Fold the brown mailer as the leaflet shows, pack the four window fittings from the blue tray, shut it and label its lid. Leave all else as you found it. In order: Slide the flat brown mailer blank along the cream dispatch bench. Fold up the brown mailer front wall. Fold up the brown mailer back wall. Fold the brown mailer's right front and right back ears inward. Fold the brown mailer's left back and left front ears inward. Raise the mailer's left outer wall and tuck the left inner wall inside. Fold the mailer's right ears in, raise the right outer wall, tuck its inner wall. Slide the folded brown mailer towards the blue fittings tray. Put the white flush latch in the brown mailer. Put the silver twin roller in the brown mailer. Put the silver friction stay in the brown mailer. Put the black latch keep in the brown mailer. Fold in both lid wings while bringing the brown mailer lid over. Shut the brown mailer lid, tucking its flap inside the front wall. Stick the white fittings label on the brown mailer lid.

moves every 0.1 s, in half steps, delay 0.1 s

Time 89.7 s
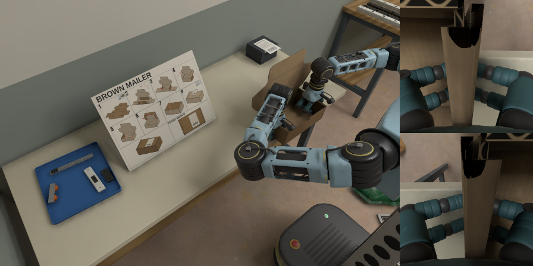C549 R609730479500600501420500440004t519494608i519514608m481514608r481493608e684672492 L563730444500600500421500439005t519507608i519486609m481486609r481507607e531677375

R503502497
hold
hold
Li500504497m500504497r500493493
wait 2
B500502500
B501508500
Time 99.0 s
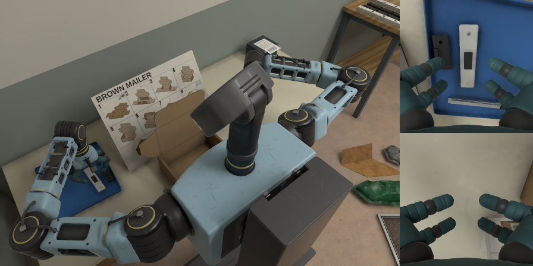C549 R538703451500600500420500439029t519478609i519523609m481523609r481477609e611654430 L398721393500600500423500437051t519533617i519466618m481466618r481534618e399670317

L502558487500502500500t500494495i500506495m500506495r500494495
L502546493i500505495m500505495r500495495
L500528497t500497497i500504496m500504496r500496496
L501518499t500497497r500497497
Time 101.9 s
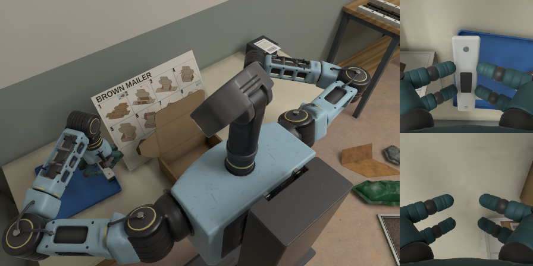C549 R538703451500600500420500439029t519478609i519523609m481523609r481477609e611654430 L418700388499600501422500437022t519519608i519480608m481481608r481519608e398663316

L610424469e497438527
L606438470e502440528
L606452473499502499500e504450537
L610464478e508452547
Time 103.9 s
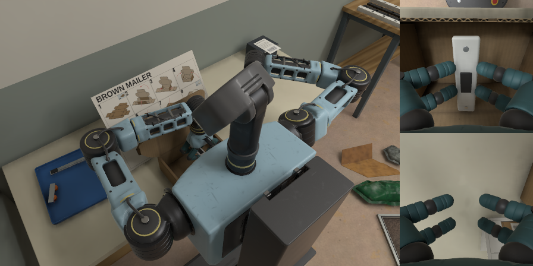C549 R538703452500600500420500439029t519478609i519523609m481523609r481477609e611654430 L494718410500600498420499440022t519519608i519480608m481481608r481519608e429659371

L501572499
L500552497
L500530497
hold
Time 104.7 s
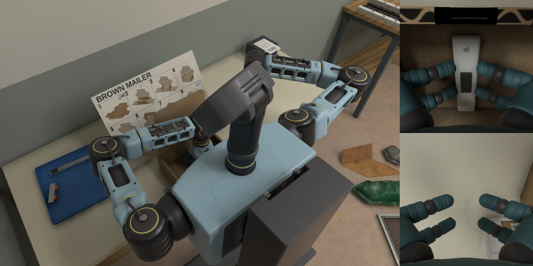C549 R538703452500600500420500439029t519478609i519523609m481523609r481477609e611654430 L494731411500600500420500440022t519519608i519481608m481481608r481519608e430664370

Lt500499500i500500501m500500501r500499500
L500496497t500502500i500498500m500498500r500502500
L500492497t500504500i500496500m500496500r500504500
L500472497t500508503i500493503m500493503r500507503
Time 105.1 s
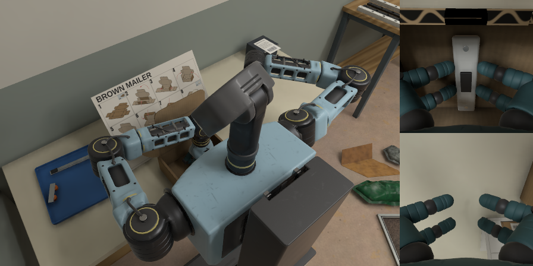C549 R538703452500600500420500439029t519478609i519523609m481523609r481477609e611654430 L494730411500600500420500440027t519521609i519478609m481478609r481521609e430664370

L497446497t500521515i500479515m500480515r500521515
L490420493t500517514i500483514m500483514r500517514
L477404481t500511510r500513511
L453406461500502500500t500503503m500495504
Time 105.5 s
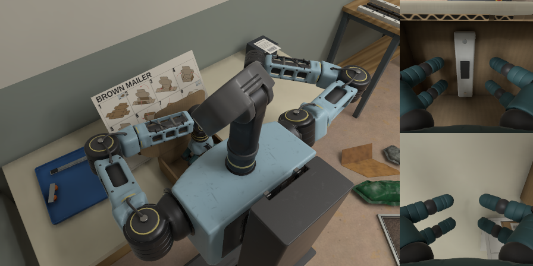C549 R538703452500600500421500439029t519478609i519523609m481523609r481477609e611654430 L493720410500600500420500440063t519540623i519461622m481461622r481539622e428660369

L429414440500504500500i500499501
L412426428
L407434425499504501500
L407442431499504501500
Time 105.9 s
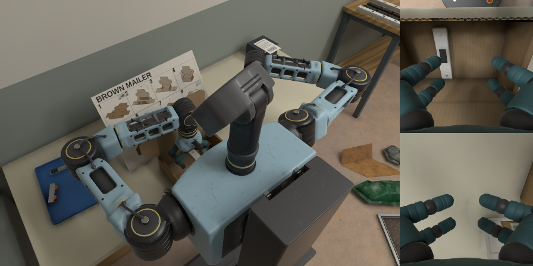C549 R538703452500600500421500439029t519478609i519523609m481523609r481477609e611654430 L480706400501600501419501441064t519540624i519460623m481460624r481540624e415654359

L412450437499506501500
L413456441
L415460445499504501500e451480409
L410462447499504501500
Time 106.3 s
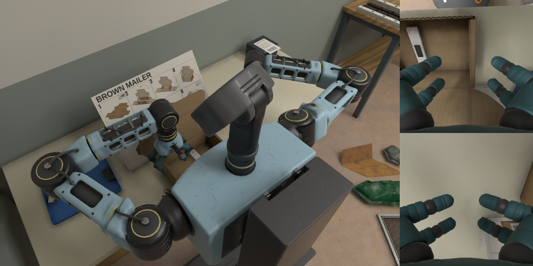C549 R538703452500600500420500439029t519478609i519523609m481523609r481477609e611654430 L464698390500600501417501444064t519540624i519460623m481460624r481540624e405652344

L407466447499506501500
L402468449
L397474450497506500500
L396482460
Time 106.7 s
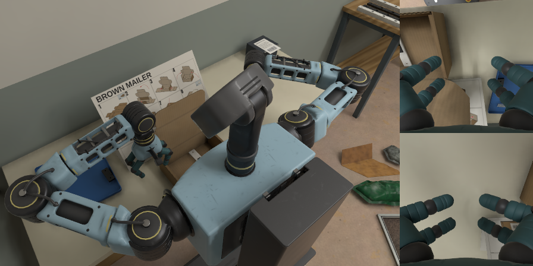C549 R538703452500600500420500439029t519478609i519523609m481523609r481477609e611654430 L450693383500600501416501446064t519540624i519460623m481460624r481540624e399651326

L395492469499506501500
L396504482499506501500
L398514493
L401526504499504501500e499510457
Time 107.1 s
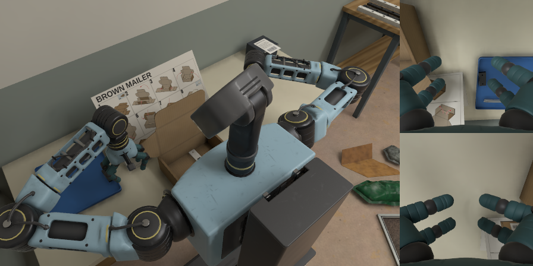C549 R538703451500600500420500439029t519478609i519523609m481523609r481477609e611654430 L433693379501600500414501449064t519540624i519460623m481460624r481540624e398653313

L402536514500504503500e500510470
L400550524500504503500e499512484
L394560532500504503500
L391568541
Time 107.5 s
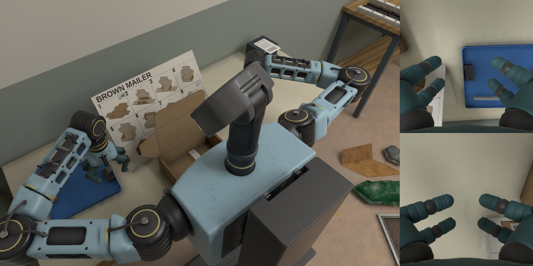C549 R538703451500600500420500439029t519478609i519523609m481523609r481477609e611654430 L415701384501600500413501451064t519540624i519460623m481460624r481540624e398655309

L389572545501504501500
L384570539501504501500
L377564526501506501500
L370550503503508503500
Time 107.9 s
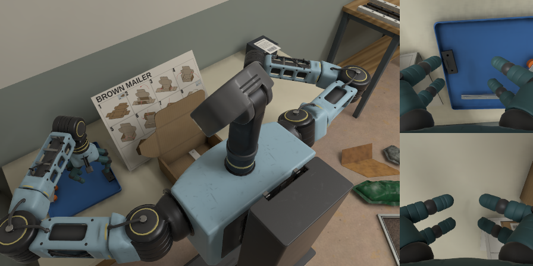C549 R538703452500600500420500439029t519478609i519523609m481523609r481477609e611654430 L398711390502600499412501453064t519540624i519460623m481460624r481540624e398658313

L365536480501510504500
L363522463501512504500
L366512452500512503500e500498489
L383506453501510501500e499494496
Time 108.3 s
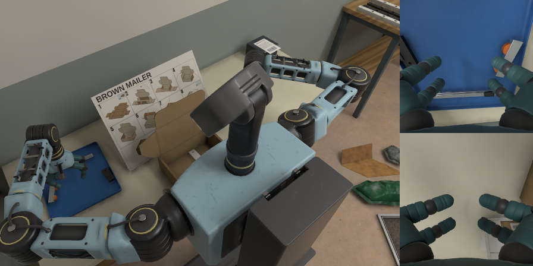C549 R538703451500600500420500439029t519478609i519523609m481523609r481477609e611654430 L376716386501600500409501458064t519540624i519460623m481460624r481540624e398660312

L404504458501508501500
L439502472
hold
hold
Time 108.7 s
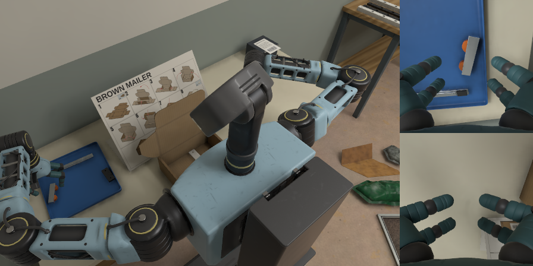C549 R538703451500600500420500439029t519478609i519523609m481523609r481477609e612653430 L364716380501600500408501462064t519540624i519460623m481460624r481540624e398659312

hold
L500498497
hold
L501508499499506501500t500493493i500507493m500507493r500493493
L504526496499512501500
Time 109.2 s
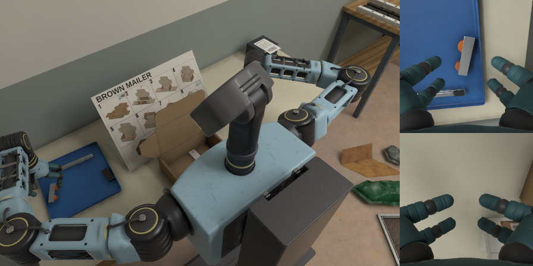C549 R538703451500600500420500439029t519478609i519523609m481523609r481477609e611653430 L363716380500600500408500462062t519539623i519461622m481461623r481539623e398659312

L510542496500520500500t500494493i500507493m500506493r500494493
L517548498500526500500t500494494i500507494m500506494r500494494
L518548499500524500500t500494495i500506495m500506495r500494495
L513542499501516501500t500499500i500501500m500501500r500499500
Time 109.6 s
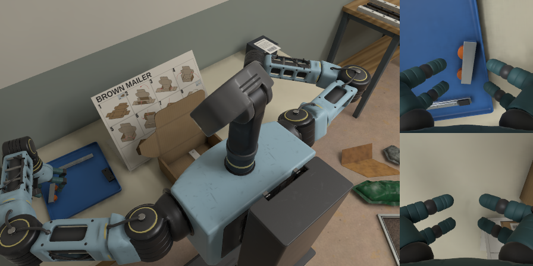C549 R538703451500600500421500439029t519478609i519523609m481523609r481477609e611653430 L365724380500600500403500474043t519530614i519470614m481469615r481531615e398661311

L506532497t500496499i500507498m500507498r500493498
L501518499t500499499i500502498m500502498r500498498
L504510499t500494497i500508496m500508496r500492496
L510510502t500491495i500513493m500513493r500487493
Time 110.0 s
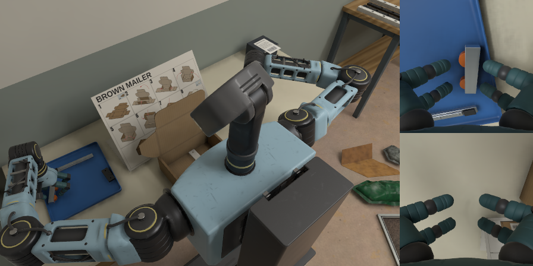C549 R538703451500600500420500439029t519478609i519523609m481523609r481477609e611653430 L366728380500600500403500477036t519526612i519474612m481474613r481526613e398663311

L515510502t500489493i500517490m500517490r500483490
L518508502t500504501i500495501m500495501r500505501
L521508502
L521508502t500510505i500486506m500487505r500515506
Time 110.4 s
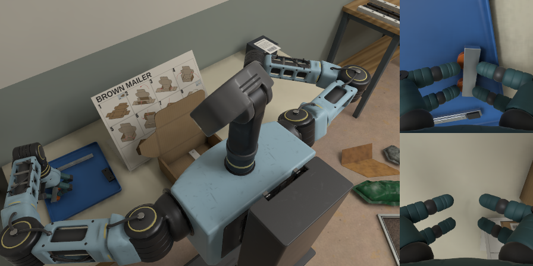C549 R538703451500600500421500439029t519478609i519523609m481523609r481477609e611653430 L369729381499600500403500477029t519524610i519479609m481478610r481521609e398663310

L518508502t500505502i500493502m500493502r500511504
Lt500501501i500497501m500498501r500503501
Lm500499500
hold
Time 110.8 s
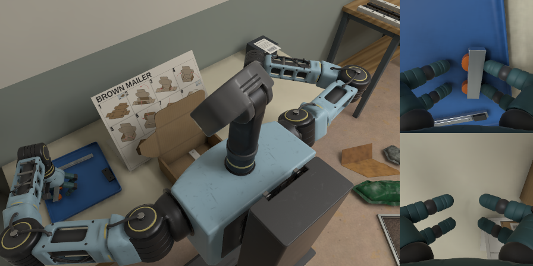C549 R538703451500600500421500439029t519478609i519523609m481523609r481477609e611653430 L371730381499600500403499477039t519528612i519473612m481472612r481528612e398663310

hold
L501506499t500497498i500503498m500503498r500497498
L501508499
Lt500497498i500503498m500503498r500497498
L500506497t500497498i500503498m500503498r500497498
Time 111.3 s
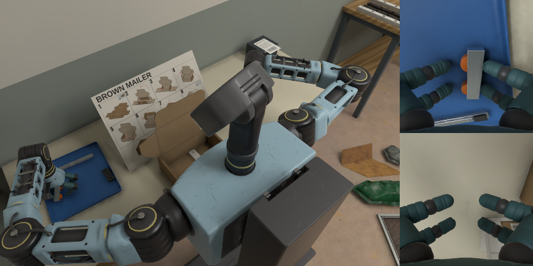C549 R538703451500600500420500439029t519478609i519523609m481523609r481477609e611653430 L371730381500600500403500477035t519526610i519475610m481474610r481526610e398664310

Lt500497499i500504499m500504499r500496499
Lt500496499i500505499m500504499r500496499
Lt500495500i500505500m500505500r500495500
Lt500495500i500505500m500505500r500495500
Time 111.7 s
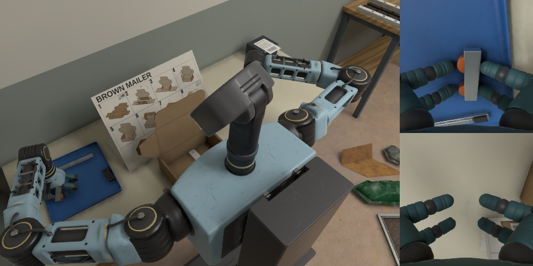C549 R538703451500600500420500439029t519478609i519523609m481523609r481477609e611653430 L371731381500600500403500477027t519522609i519479609m481478609r481522609e398664310

Lt500495500i500505500m500505500r500495500
Lt500500501i500500501m500500501r500499500
L499498499t500498498i500505497m500504497r500496497
L499490499t500495496i500509494m500509494r500491494
L499476499t500492495i500512492m500512492r500488492
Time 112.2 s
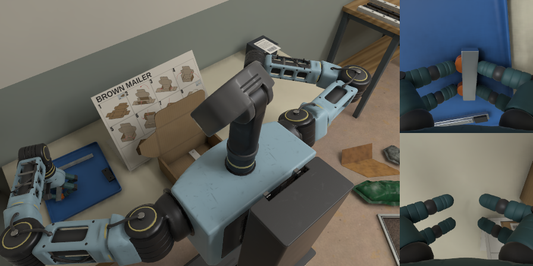C549 R538703451500600500420500439029t519478609i519523609m481523609r481477609e611653430 L371730381500600500403500477022t519519609i519481609m481481609r481519609e398664310

L501460499
L503444497
L501438499r500490494
L501452499
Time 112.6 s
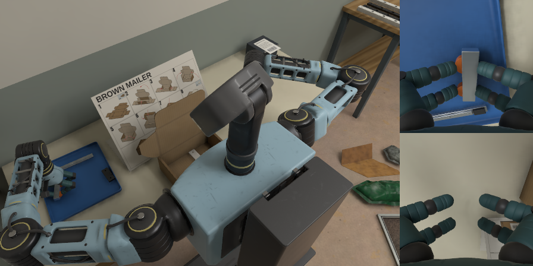C549 R538703451500600500420500439029t519478609i519523609m481523609r481477609e611653430 L371724381500600500403500477020t519518608i519482608m481482608r481518608e398662309

L501472499
hold
hold
hold
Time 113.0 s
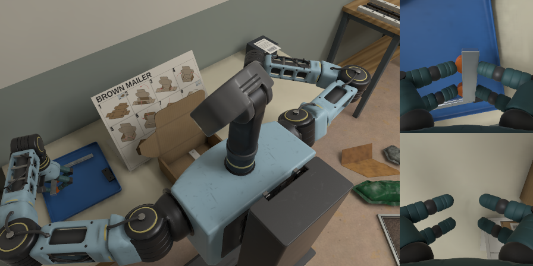C549 R538703451500600500420500439029t519478609i519523609m481523609r481477609e611653430 L371719381500600500403500477020t519518608i519482608m481482608r481518608e398661309

L525494510500496500500e498492507
L550490522500492500500
L585484536500484500500
L609476544499480499500
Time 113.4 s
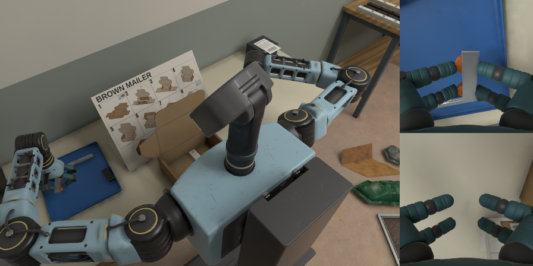C549 R538703451500600500420500439029t519478609i519523609m481523609r481477609e611654430 L377718384500600500404500473020t519518608i519482608m481482608r481518608e398660310

L621466543499478499500
L627454535500480500500
L625440518501484499500
L622426502501488499500e498476510
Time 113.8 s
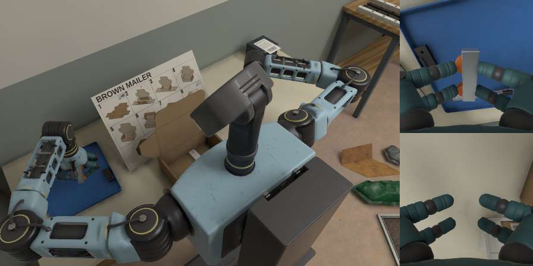C549 R538703452500600500420500439029t519478609i519523609m481523609r481477609e611654430 L397712391499600500407499462020t519518608i519482608m481482608r481518608e398659314

L616418491500492497500
L614414485499494499500
L614414482499494499500
L613416481499494499500
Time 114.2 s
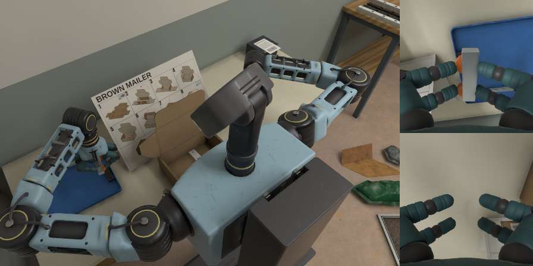C549 R538703451500600500420500439029t519478609i519523609m481523609r481477609e611654430 L416698389499600500409499458020t519518608i519482608m481482608r481518608e398654316

L607424480499494499500
L603432482499492499500
L601444483500492497500
L603454484500490497500
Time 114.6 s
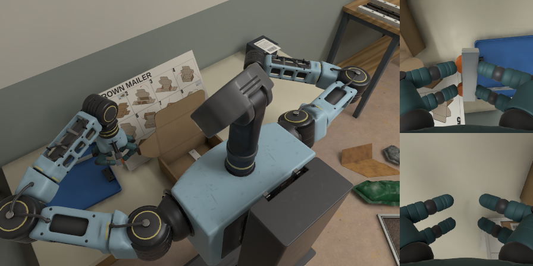C549 R538703451500600500420500439029t519478609i519523609m481523609r481477609e611654430 L433687386499600500411499454020t519518608i519482608m481482608r481518608e398650321

L602472487500490497500
L599490493499490499500e512478554
L596514501499490499500
L594534508499490499500
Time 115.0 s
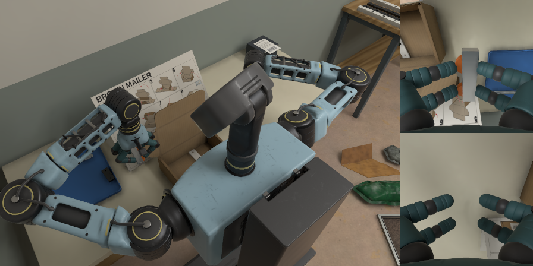C549 R538703451500600500420500439029t519478609i519523609m481523609r481477609e611654430 L450684385499600500414499449020t519518608i519482608m481482608r481518608e400646330

L593550518500490497500
L591560525500492497500
L584562532500492497500
L579564536501494499500
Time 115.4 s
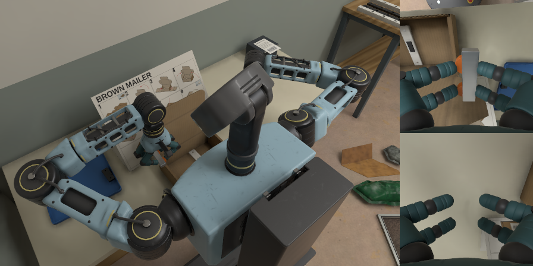C549 R538703452500600500420500439029t519478609i519523609m481523609r481477609e611654430 L464693389499600499417499445020t519518608i519482608m481482608r481518608e405648343

L580568546501494499500
L583576557501494499500
L584582564501494499500
L578586564503494497500e565532576
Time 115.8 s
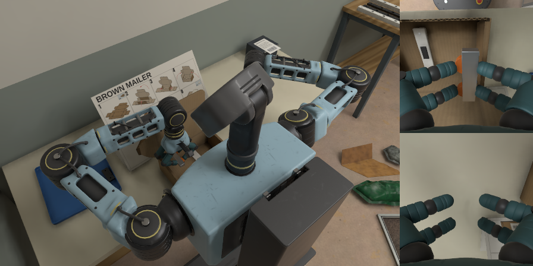C549 R538703452500600500420500439029t519478609i519523609m481523609r481477609e611654430 L477705398499600499419499442020t519518608i519482608m481482608r481518608e414653357

L555594545
L527600521
L506596503
L496584496
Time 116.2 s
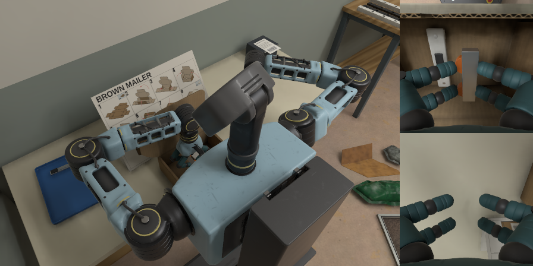C549 R538703452500600500421500439029t519478609i519523609m481523609r481477609e611654430 L484721404500600499420499440020t519518608i519482608m481482608r481518608e420659363

L496566496
L497548497
L500528497
hold
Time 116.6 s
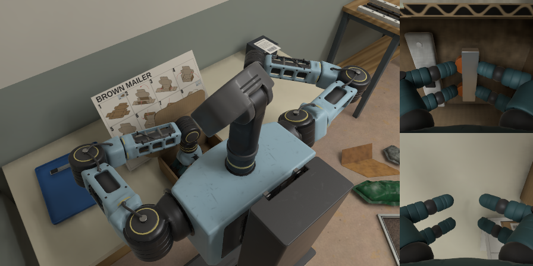C549 R538703452500600500420500439029t519478609i519523609m481523609r481477609e611654430 L484730403500600500420500440020t519518608i519482608m481482608r481518608e420664363

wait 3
L499498499t500497498i500506497m500506497r500495497
Lt500499500i500499500m500499500r500499500
Lt500502500i500498500m500498500r500502500
L499494499t500504500i500496500m500496500r500504500
L500472497t500508503i500492503m500493503r500508503
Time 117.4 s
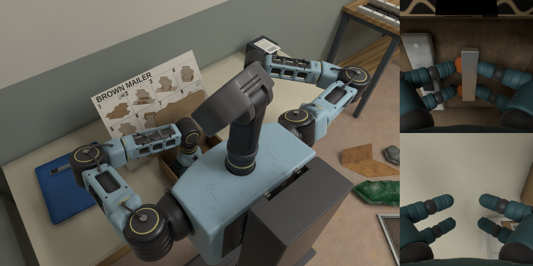C549 R538703452500600500420500439029t519478609i519523609m481523609r481477609e611654430 L484731404500600500420500440023t519520608i519480609m481480609r481520609e420664363

L500446497500498500500t500522515i500481514m500481514r500519515
L498418491500496500500t500516514i500485513m500485513r500515513
L492400483500492500500i500486511m500486511r500514511
L483390461500484500500t500503503e474446478
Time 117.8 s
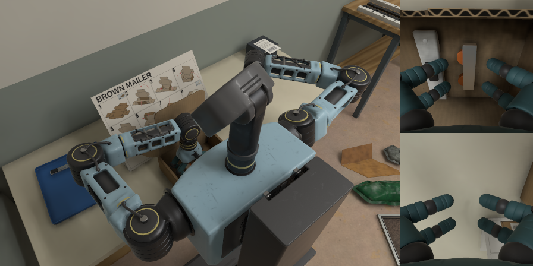C549 R538703452500600500421500439029t519478609i519523609m481523609r481477609e611654430 L483722403500600500421500439057t519538622i519465620m481465620r481535620e418659362

L473388441500476500500e465444462
L459392426499468501500i500499501r500501501e451446444
L450398419499462501500e449454433
L434406419497458500500e448456417
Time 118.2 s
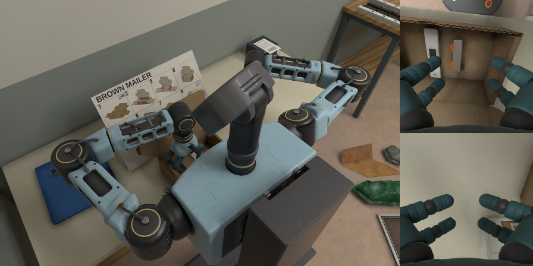C549 R538703452500600500421500439029t519478609i519523609m481523609r481477609e611654430 L479704394500600501430501429064t519540623i519460623m481460623r481540623e411650354

L422416425497456500500e447462404
L415432434497456500500e449476397
L412446445499456501500
L405462459499454501500
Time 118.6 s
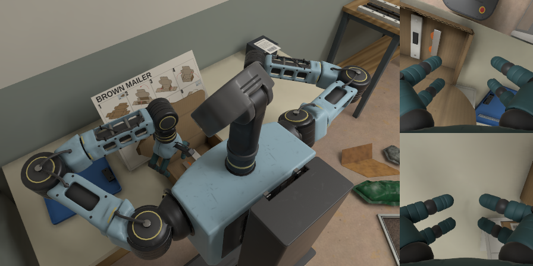C549 R538703452500600500420500439029t519478609i519523609m481523609r481477609e611654430 L466690383501600501449501414063t519540623i519460623m481460623r481540623e403646338

L398474469499454501500
L393484479497454500500
L393492487497456500500
L397500497499458501500
